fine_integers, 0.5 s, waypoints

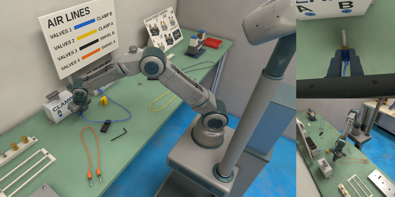R 670 299 53, 36 0 -93, 0 -100 0, 13. Base. Camera -60 691 810, 43 -61 -66, -82 -58 0
67046,29947,5309,30869,84,5733,1291,0,0,0

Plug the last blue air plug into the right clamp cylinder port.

67603,29721,4913,30905,-48,5537,50,10,0,-3
